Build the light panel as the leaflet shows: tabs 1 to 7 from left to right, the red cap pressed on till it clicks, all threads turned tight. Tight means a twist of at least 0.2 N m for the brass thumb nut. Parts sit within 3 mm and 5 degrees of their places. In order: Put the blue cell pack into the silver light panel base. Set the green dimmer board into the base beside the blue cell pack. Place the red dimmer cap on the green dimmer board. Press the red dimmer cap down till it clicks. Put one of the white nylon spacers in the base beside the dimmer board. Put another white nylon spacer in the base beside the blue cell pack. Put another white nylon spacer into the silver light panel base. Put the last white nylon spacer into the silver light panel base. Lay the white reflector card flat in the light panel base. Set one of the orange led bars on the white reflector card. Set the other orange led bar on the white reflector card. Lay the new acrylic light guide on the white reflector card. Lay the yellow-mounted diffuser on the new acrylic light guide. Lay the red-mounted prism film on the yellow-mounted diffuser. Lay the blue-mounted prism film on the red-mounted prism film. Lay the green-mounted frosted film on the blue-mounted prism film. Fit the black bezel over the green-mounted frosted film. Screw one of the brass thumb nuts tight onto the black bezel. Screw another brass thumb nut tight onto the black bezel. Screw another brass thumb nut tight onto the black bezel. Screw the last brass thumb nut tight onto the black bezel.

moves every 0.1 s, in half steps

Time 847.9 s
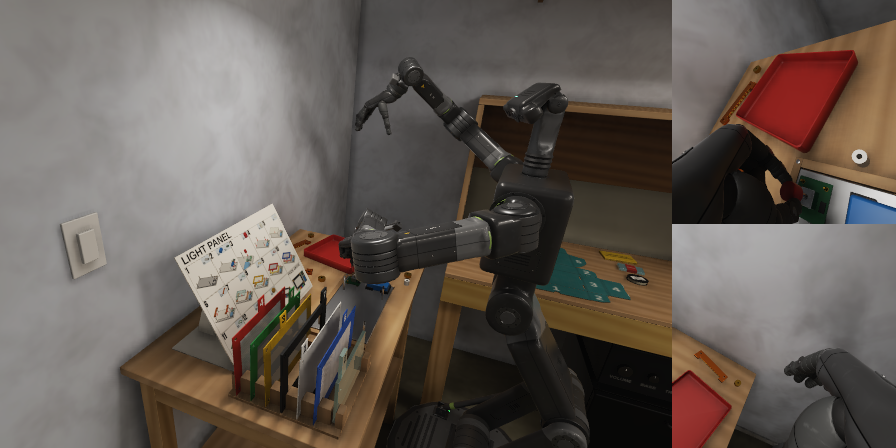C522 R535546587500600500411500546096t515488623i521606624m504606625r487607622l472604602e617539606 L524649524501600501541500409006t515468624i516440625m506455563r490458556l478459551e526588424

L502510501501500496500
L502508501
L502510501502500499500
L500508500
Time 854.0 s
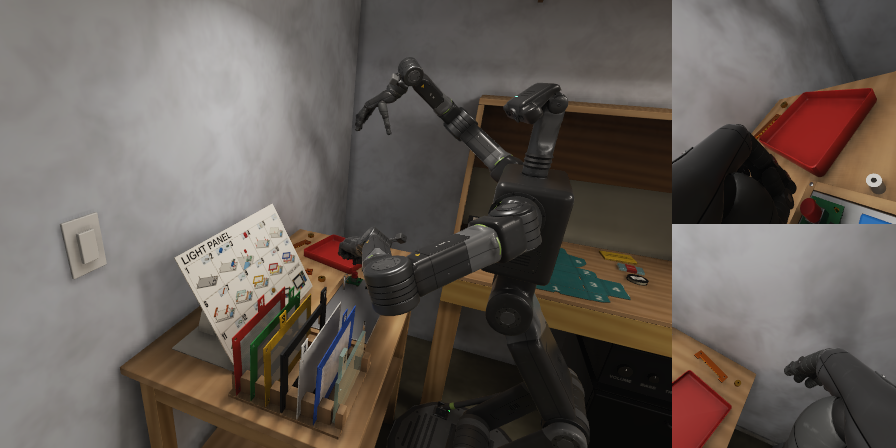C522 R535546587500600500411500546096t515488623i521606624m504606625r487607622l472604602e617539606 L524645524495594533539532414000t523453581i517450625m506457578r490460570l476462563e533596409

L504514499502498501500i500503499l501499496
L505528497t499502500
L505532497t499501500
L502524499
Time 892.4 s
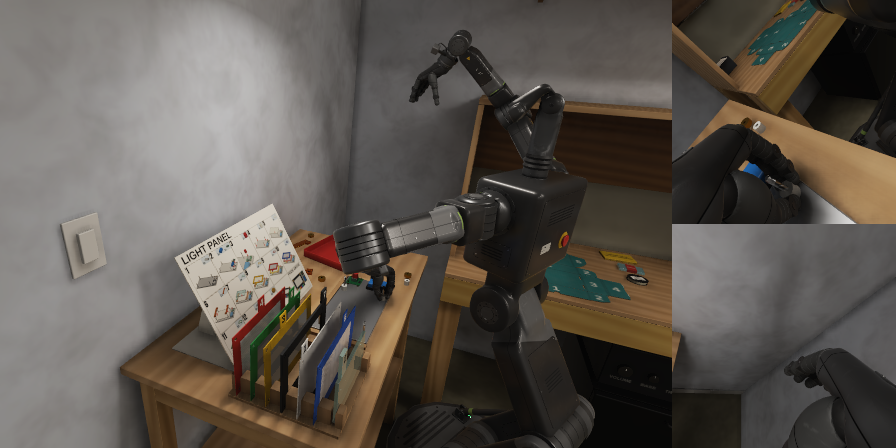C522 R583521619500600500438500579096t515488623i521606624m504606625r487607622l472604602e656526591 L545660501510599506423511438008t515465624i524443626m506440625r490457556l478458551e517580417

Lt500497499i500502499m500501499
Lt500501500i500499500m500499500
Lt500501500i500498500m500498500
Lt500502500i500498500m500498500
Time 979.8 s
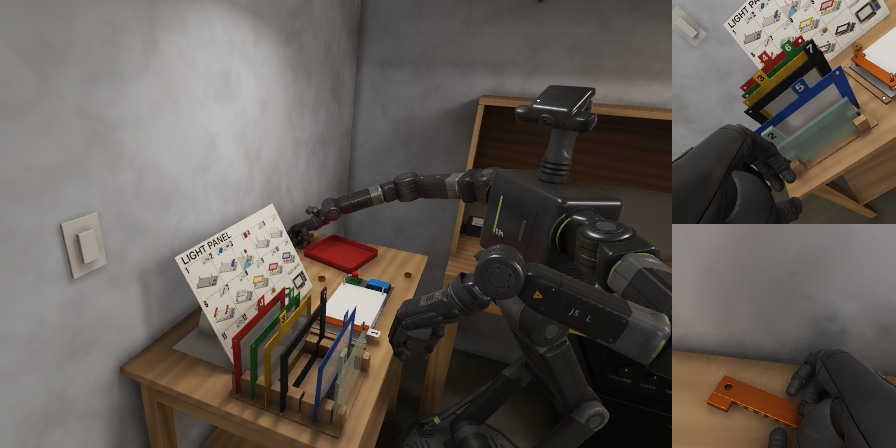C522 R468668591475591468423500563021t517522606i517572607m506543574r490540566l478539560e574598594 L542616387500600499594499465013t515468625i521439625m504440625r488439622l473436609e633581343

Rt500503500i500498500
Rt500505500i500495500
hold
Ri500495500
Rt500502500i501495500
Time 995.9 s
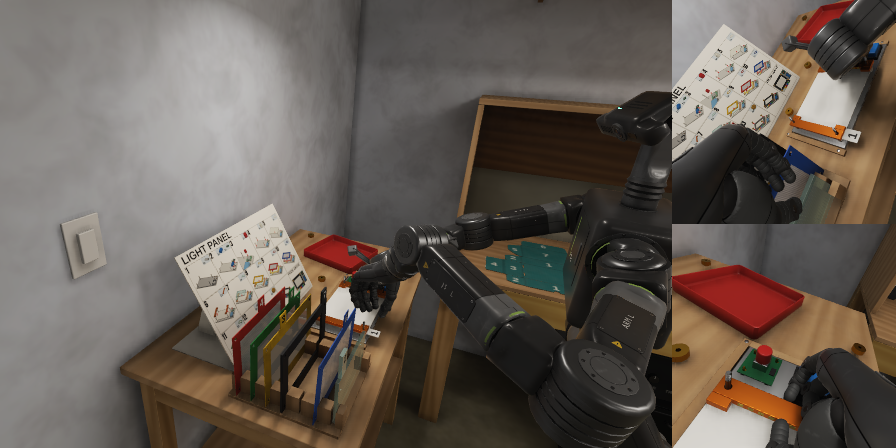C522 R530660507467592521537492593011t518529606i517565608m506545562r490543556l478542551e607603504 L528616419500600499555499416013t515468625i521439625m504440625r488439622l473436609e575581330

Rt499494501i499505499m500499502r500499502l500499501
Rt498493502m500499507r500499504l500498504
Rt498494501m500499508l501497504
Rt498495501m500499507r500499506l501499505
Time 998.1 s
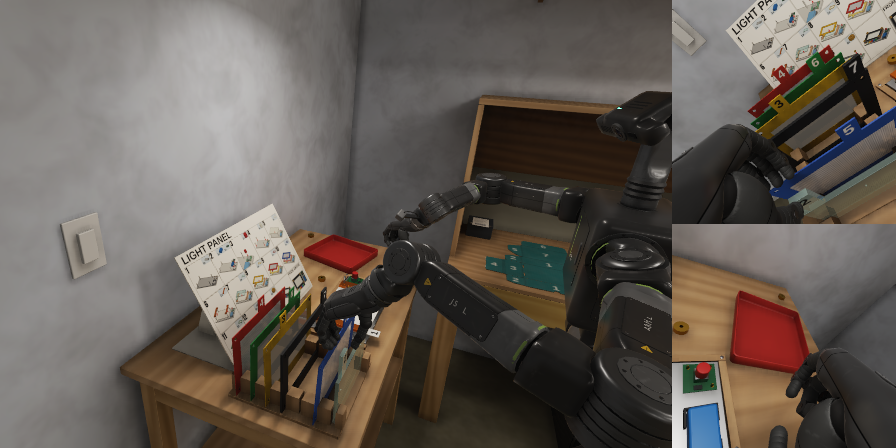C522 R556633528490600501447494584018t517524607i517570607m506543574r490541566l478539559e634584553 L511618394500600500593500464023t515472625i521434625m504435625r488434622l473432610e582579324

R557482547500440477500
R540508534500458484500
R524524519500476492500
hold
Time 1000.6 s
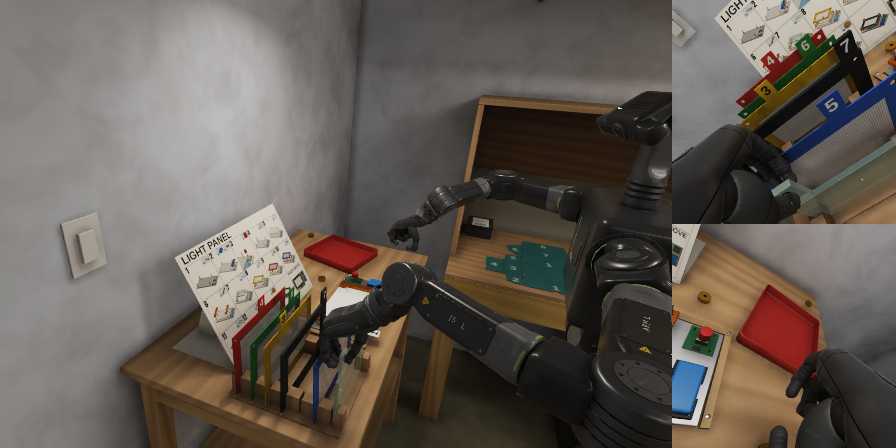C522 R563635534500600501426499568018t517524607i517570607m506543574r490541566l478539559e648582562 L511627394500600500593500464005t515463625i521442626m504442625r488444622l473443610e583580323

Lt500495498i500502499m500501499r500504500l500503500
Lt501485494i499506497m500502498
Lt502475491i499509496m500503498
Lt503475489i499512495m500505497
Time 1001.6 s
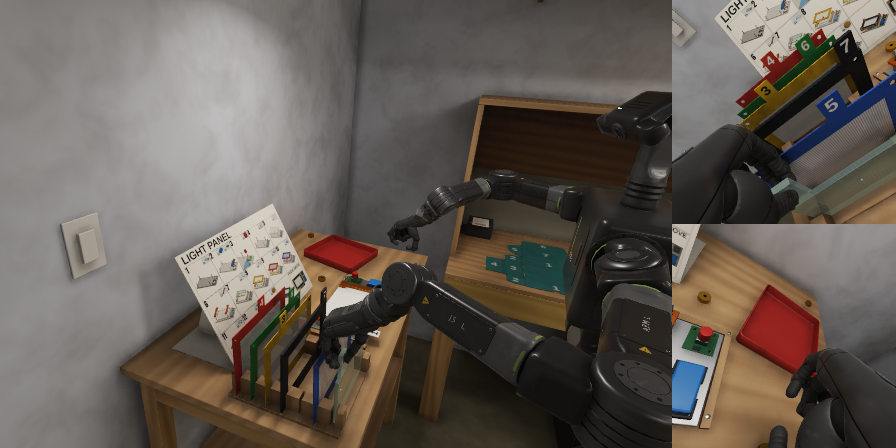C522 R563635534500600501426499568018t517524607i517570607m506543574r490541566l478539559e648582562 L511627394500600500593500463002t515460624i520442626m504442625r488448622l473446610e583580323

L503430505
L508424508
L515426529
L522438550
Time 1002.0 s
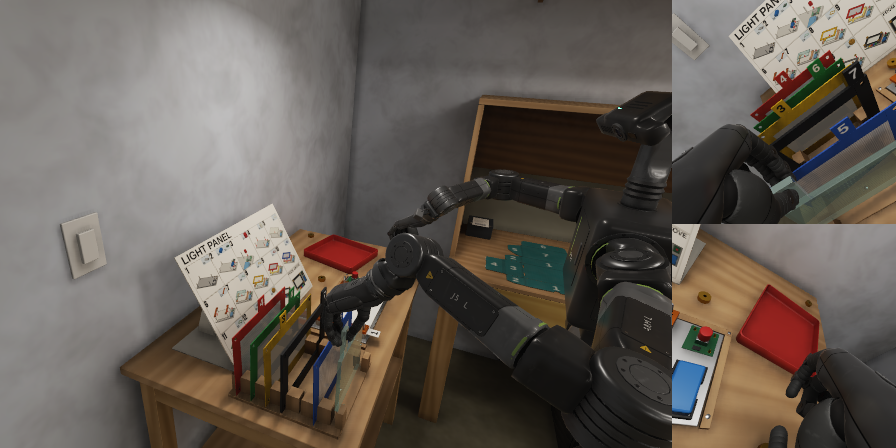C522 R563635534500600501426499568018t517524607i517570607m506543574r490541566l478539559e648582562 L511614396499600500593501464002t515460624i520442626m504443625r488448622l473446610e581579325

L531458575
L537474589e450504546
L540484596t502479491i500515493e448504552
L541486599e447502558
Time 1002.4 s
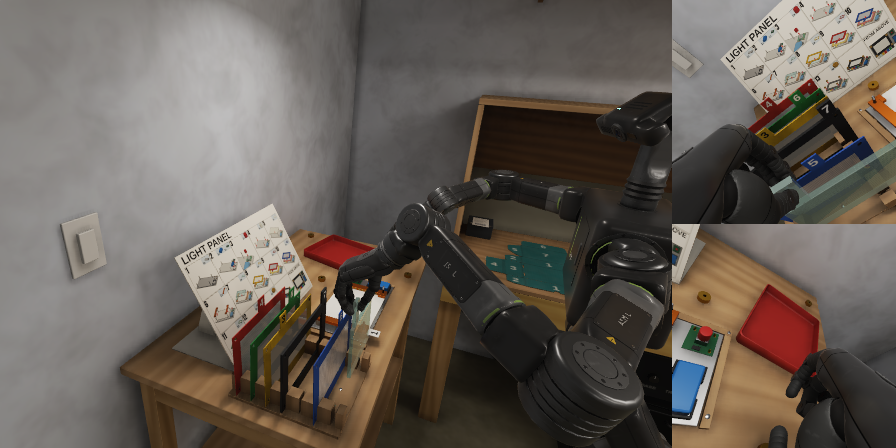C522 R563635534500600501426499568018t517524607i517570607m506543574r490541566l478539559e648582562 L517608412500600500593500464002t515460624i520442626m504443625r488448622l473446610e572580333

L541488599
L543488599
L544488597
L542486597
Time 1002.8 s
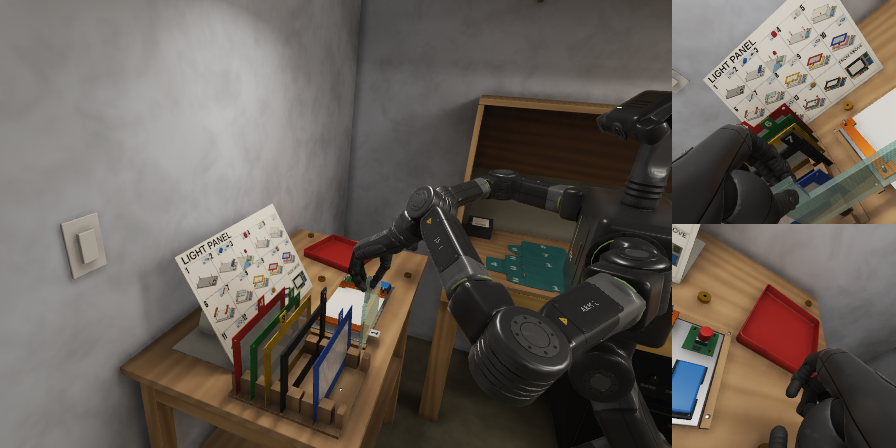C522 R563635534500600501426499568018t517524607i517570607m506543574r490541566l478539559e648582562 L525606431500600500593500464002t515460624i521442625m504443625r488448622l473446610e561581347

L538486596
L535488599
L522490600e464490598
L507490602
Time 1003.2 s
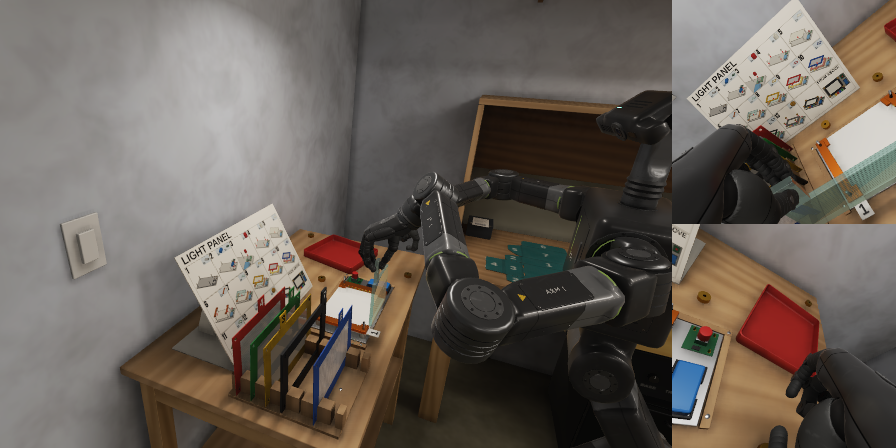C522 R563635534500600501426499568018t517524607i517570607m506543574r490541566l478539559e648582562 L531605450500600500593500463002t515460624i521442625m504443625r488448622l473446610e553581366

L484492595
L467496588
L452498582502502501500
L446498576
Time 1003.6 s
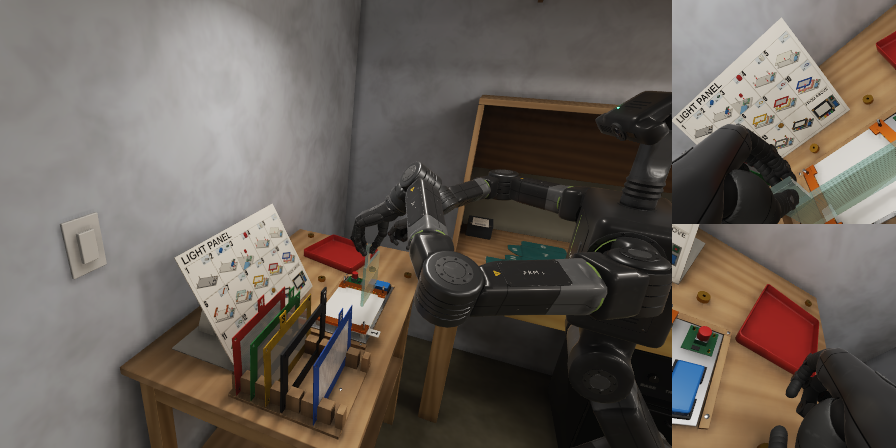C522 R563635534500600501426499568018t517524607i517570607m506543574r490541566l478539559e648582562 L526604468500600499593500463002t515460624i521442625m504443625r488448622l473446610e550580384

L443498569
L447500562502500501500
L459504549t501480491
L472506534
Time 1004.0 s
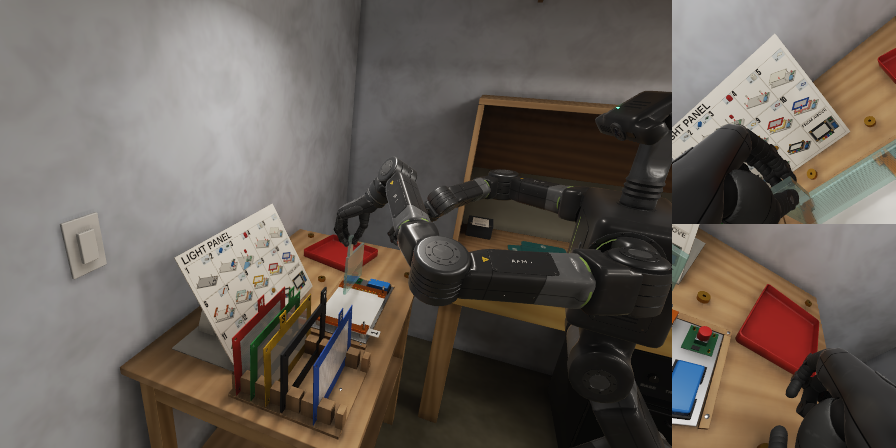C522 R563635534500600501426499568018t517524607i517570607m506543574r490541566l478539559e648582562 L515605481500600499593499463002t515460624i521442625m504443625r488448622l473446610e550579397

L485504517
hold
hold
hold
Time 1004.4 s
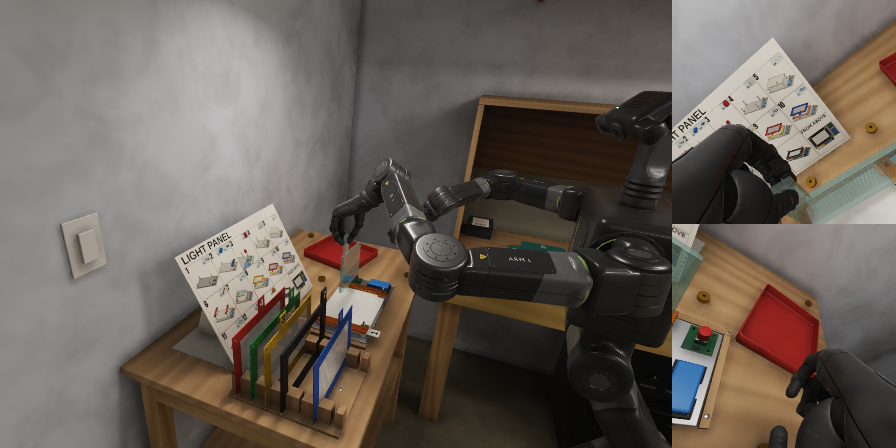C522 R563635534499600500426499568018t517524607i517570607m506543574r490541566l478539559e648582562 L513606483500600500593500463002t515460624i521442625m504442625r488448622l473446610e550580399

hold
hold
L502496494
hold
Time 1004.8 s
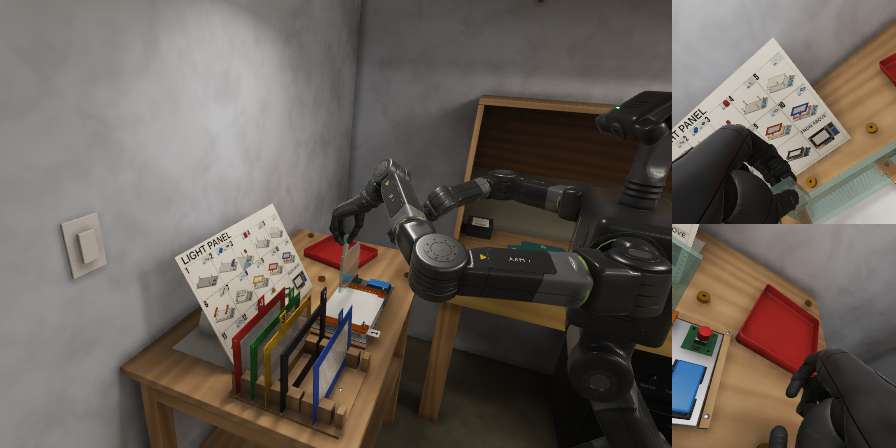C522 R563635534500600500426499568018t517524607i517570607m506543574r490541566l478539559e648582562 L513606483500600500593500463002t515460624i521442625m504443625r488448622l473446610e550580399

hold
hold
L496510491500502500500
L493522481
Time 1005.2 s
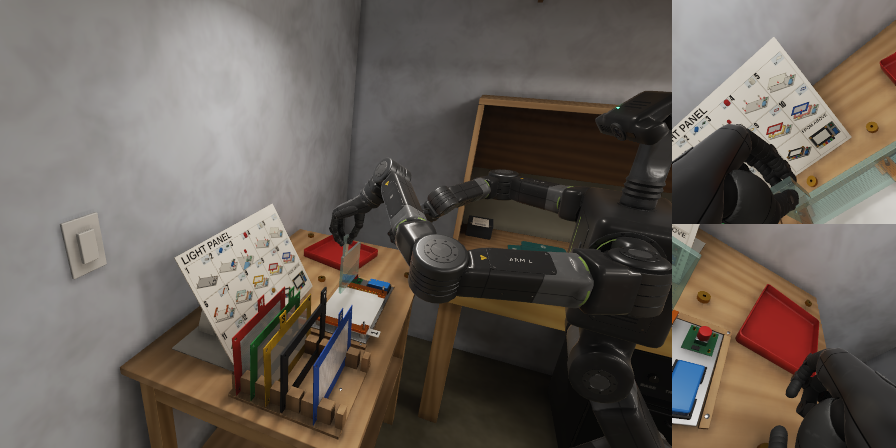C522 R563635534499600500426499568018t517524607i517570607m506543574r490541566l478539559e648582562 L513606482500600500593500462002t515460624i521442625m504442625r488448622l473446610e550580398

L490532475500504500500e498512468
L490530475502504501500e498510468
L492528477502504501500e499514473
L495526482
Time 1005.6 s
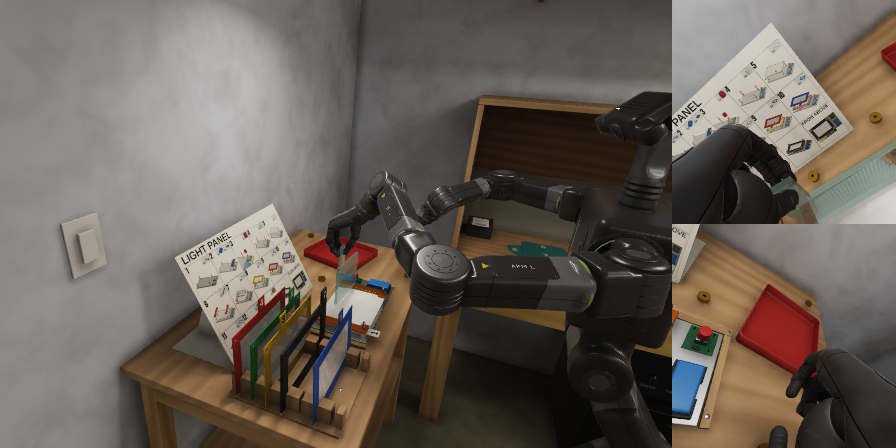C522 R563635534500600500426499568018t517524607i517570607m506543574r490541566l478539559e648582562 L511612479500600500592500460002t515460624i521442625m504443625r488448622l473446610e550583392

L497526489501502498500
L500522494
L500516494
L500512492
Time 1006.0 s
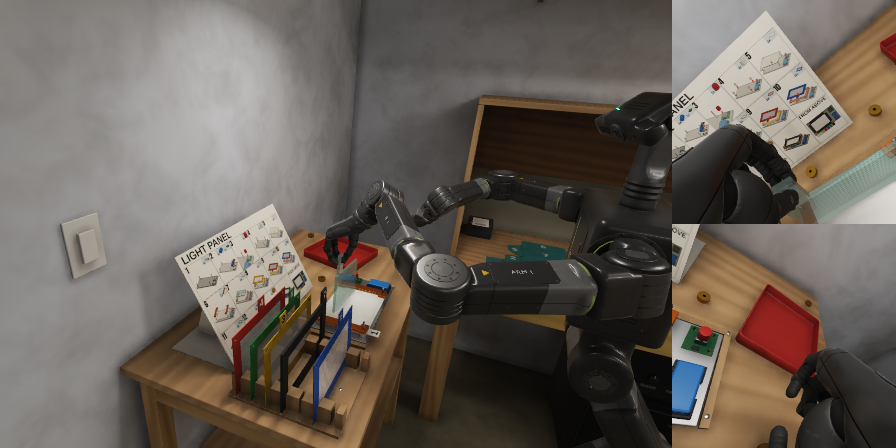C522 R563635534500600500426499568018t517524607i517570607m506543574r490541566l478539559e648582562 L510618476500600500591500459002t515460624i521442625m504443625r488448622l473446610e550586390

L499510489
L499510489
L497510489
L497510489
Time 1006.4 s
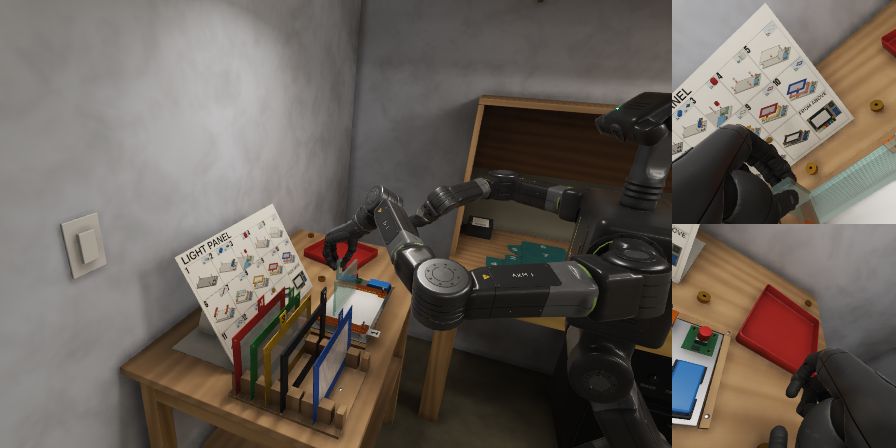C522 R563635534499600501426499568018t517524607i517570607m506543574r490541566l478539559e648582562 L509620475500600500591500459002t515460624i521443625m504442625r488448622l473446610e550587388

L499510489t501481492m500508496
L499508489
L500504494
L501500496
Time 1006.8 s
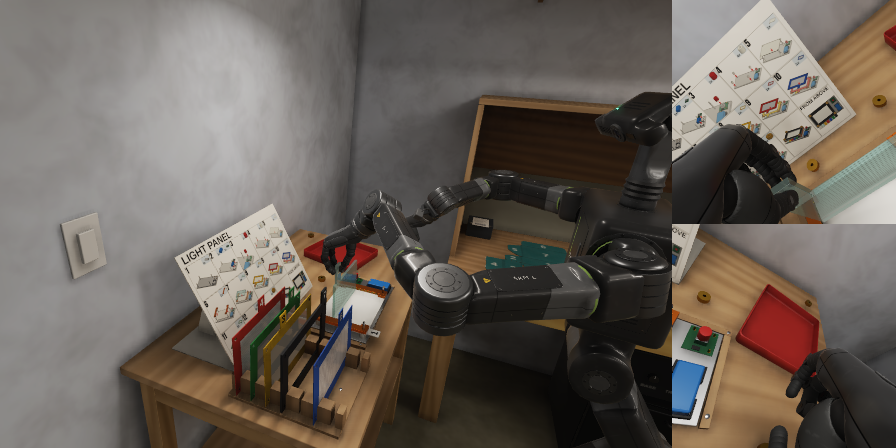C522 R563635534500600501426499568018t517524607i517570607m506543574r490541566l478539559e648582562 L509622473500600500591500459002t515460624i521443625m504442625r488448622l473446610e550588387

hold
hold
L519500493503498511500
L535502485506498522500
L552506477510496530500
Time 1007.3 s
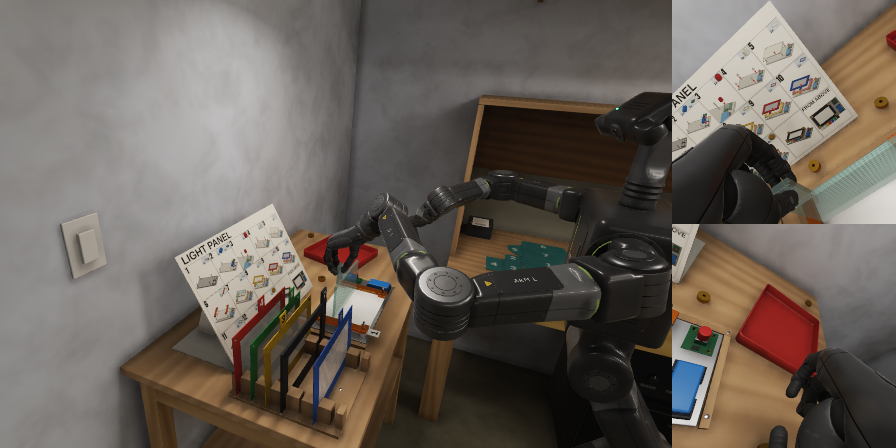C522 R563635534500600500426499568018t517524607i517570607m506543574r490541566l478539559e648582562 L511622472494600502591507460002t515460624i521443625m504442625r488448622l473446610e550589383

L557510474513496535500
L559514475515498537500
L556518478515500537500
L551522479515500537500e516532465
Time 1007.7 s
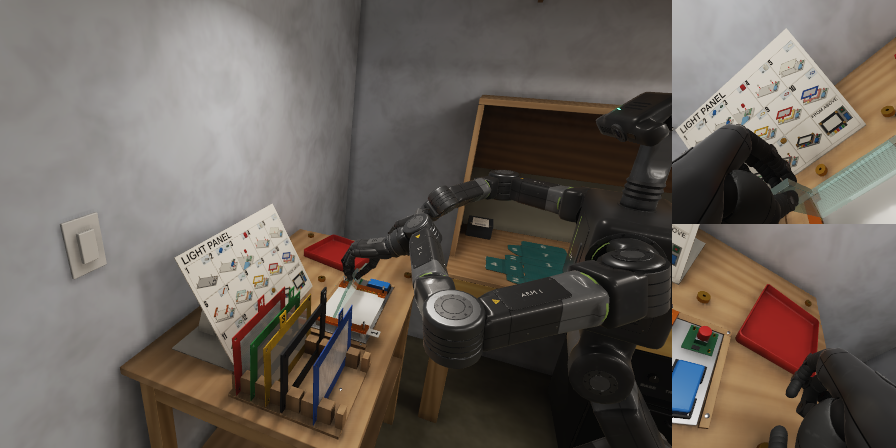C522 R563635534499600500426499568018t517524607i517570607m506543574r490541566l478539559e648582562 L521624468470595511587532463002t515460624i521443625m504443625r488448622l473446610e553595374

L551524479515498537500e516534471
L550528478515498537500e517540476
L549532480516500538500e520548481
L547534482516500538500e521550483
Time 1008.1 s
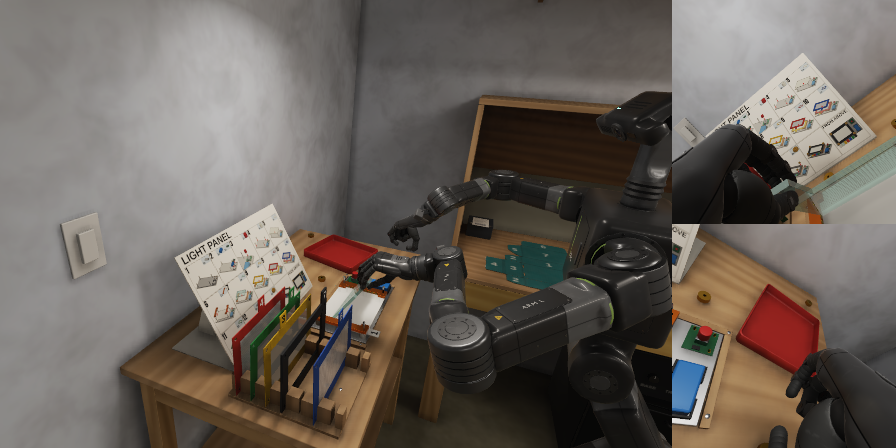C522 R563635534500600500426499568018t517524607i517570607m506543574r490541566l478539559e648583562 L529629464448583520576556469002t515460624i521443625m504443625r488448622l473446610e556602369

L544534483516500540500
L537538485514500539500
L532542488514500539500
L521544491515500537500
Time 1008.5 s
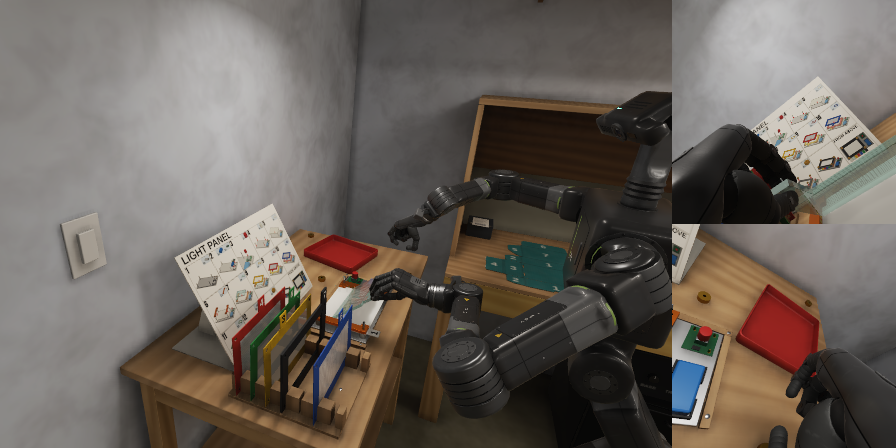C522 R563635534499600501426499568018t517524607i517570607m506543574r490541566l478539559e648582562 L536636462428564528559577475002t515460624i521443625m504443625r488448622l473446610e561613367

L514544496516500538500e522544512
L507544498515500537500e518538517
L504542499513500535500e517536521
L502538501511500528500e515532521
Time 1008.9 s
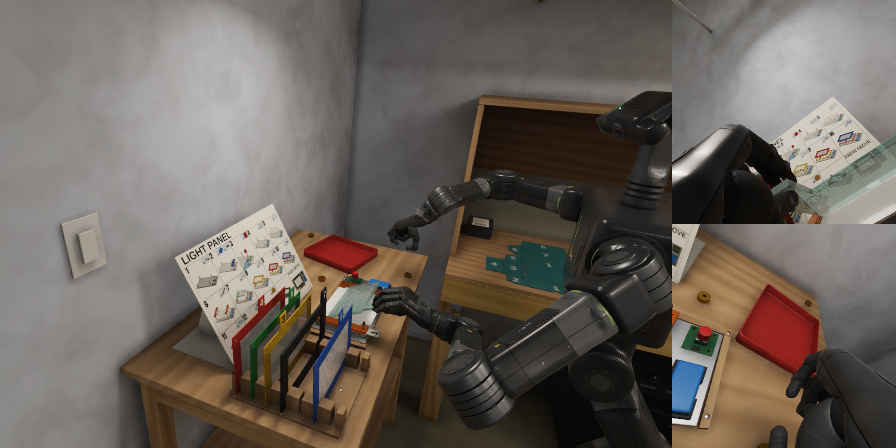C522 R563635534500600500426499568018t517524607i517570607m506543574r490541566l478539559e648582562 L537644461416542534538591484002t515460624i521443625m504443625r488448622l473446610e565621370

L502532499509500521500
L502530499506500516500
L502526499504500514500
L502526499
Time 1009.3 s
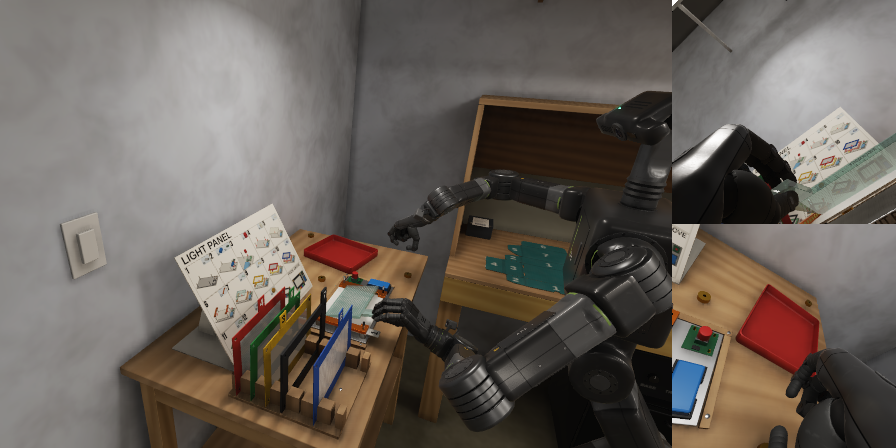C522 R563635534500600501426499568018t517524607i517570607m506543574r490541566l478539559e648582562 L537650461411529536527596488002t515460624i521443625m504443625r488448622l473446610e567625373

L502522499
L502520499
L501520498
L501518498
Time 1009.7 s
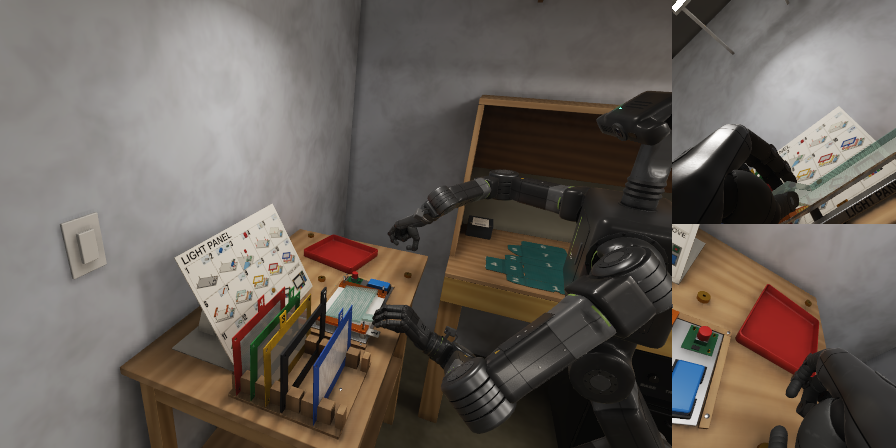C522 R563635534499600501426499568018t517524607i517570607m506543574r490541566l478539559e648582562 L538654461411528536525596489003t515461624i521444624m504443624r488448622l473446610e569628374

L501514498
L501512498t502478491i500512495
L502510499
L502510499
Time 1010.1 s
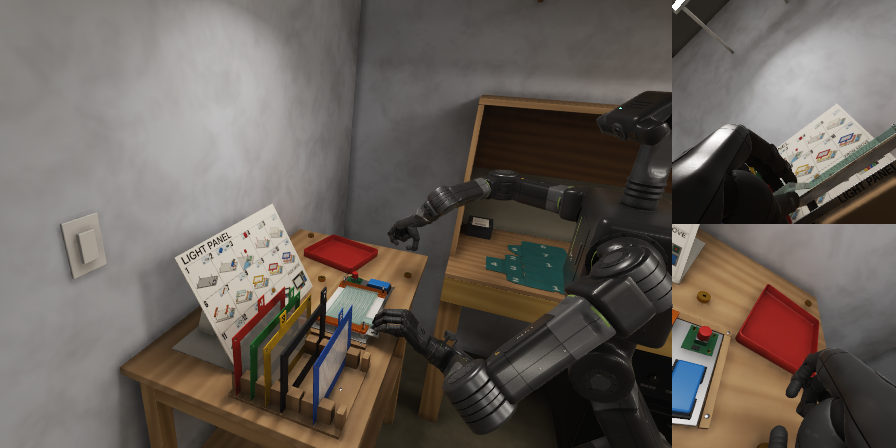C522 R563635534499600500426499568018t517524607i517570607m506543574r490541566l478539559e648582562 L538657461411528536525596489003t515462624i522444624m504444624r488448622l473446610e570629375

L504510499
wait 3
L502498499500500500500
hold
hold
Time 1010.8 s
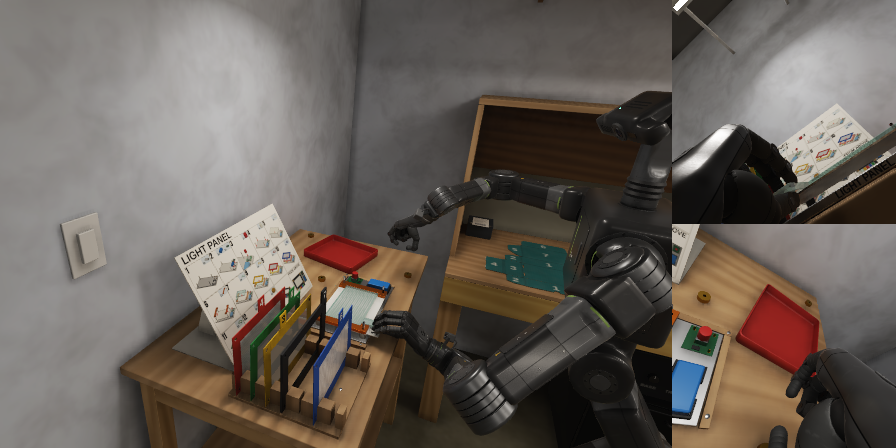C522 R563635534500600500426499568018t517524607i517570607m506543574r490541566l478539559e648582562 L538658461411527536525596489003t515462624i522444624m504444624r488448622l473446610e570630375

hold
Lt501486496i499507498m500504499
Lt500498500i500501500m500501500
Lt500501500i500499500m500499500r500499500l500499500
Lt500501500i500499500m500499500r500498500l500498500
Lt500502499i500498499m500498499r500497500l500497500
L500498500i500498500m500497500r500497500l500497500
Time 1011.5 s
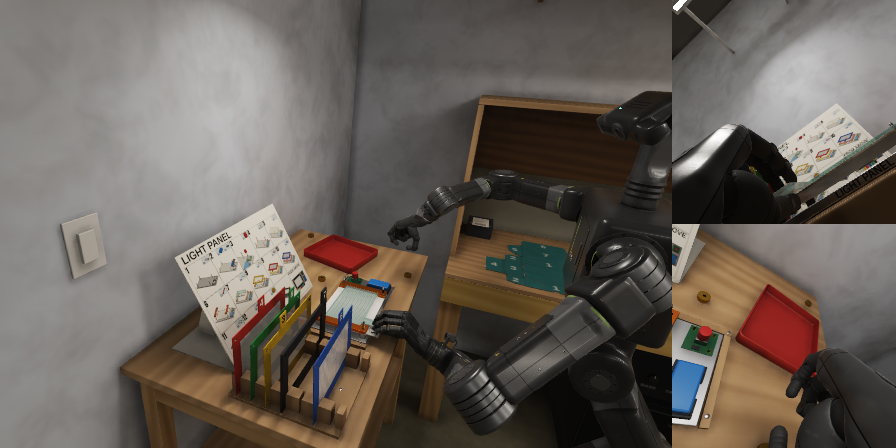C522 R563635534500600500426499568018t517524607i517570607m506543574r490541566l478539559e648582562 L538658461411527536525596489007t515464625i522442625m504442624r488446622l473444610e570630375

Lt500508499i500492500m500492500r500492500l500492500
Lt500507500i500492501m500494501r500492499l501493500
Li499495500m500497500r500492500l501494500
Li499500500r500495500l499495500
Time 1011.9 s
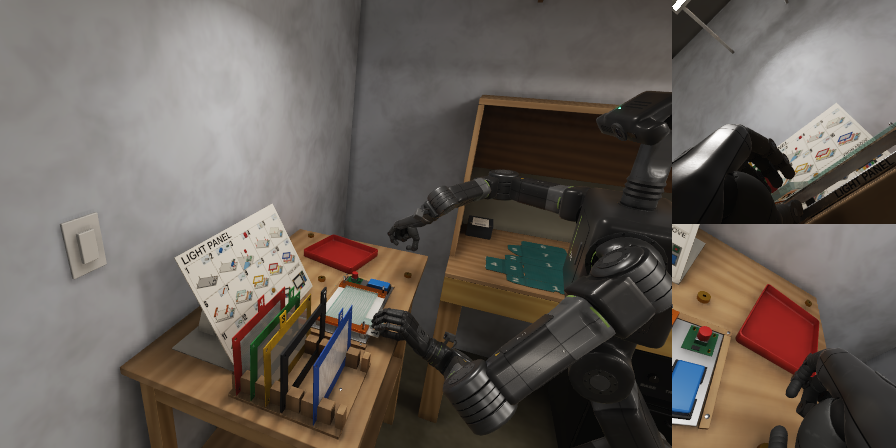C522 R563635534500600500426499568018t517524607i517570607m506543574r490541566l478539559e648582562 L538658461411527536525596489021t515471624i522434625m504435625r488438621l474436610e570630375

L507498496m501500500
L519500491
L532502488501500498500m500500501r500499500
L539500488
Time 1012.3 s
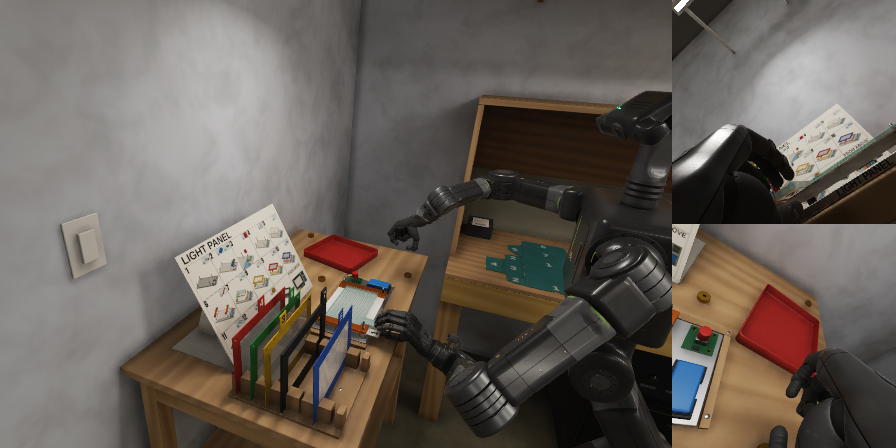C522 R563635534500600500426499568018t517524607i517570607m506543574r490541566l478539559e648582562 L541659460411528536525596489021t515472624i521435625m504435625r488435622l472433610e571631374

L534492489
L519472491i500500501
L507456496
L500448500502500501500e484478491
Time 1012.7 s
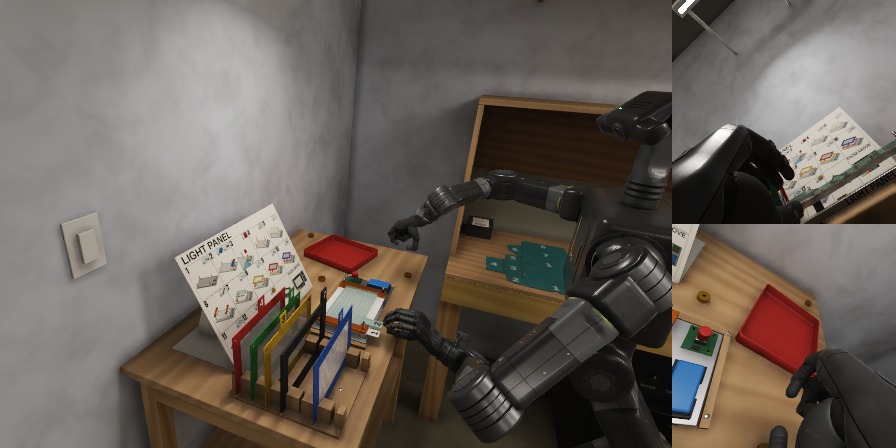C522 R563635534499600501426499568018t517524607i517570607m506543574r490541566l478539559e648582562 L545656458411528536526596489021t515472624i521435625m504435626r488434622l472433610e571630372

L500456500
L500472500
L502488499
hold
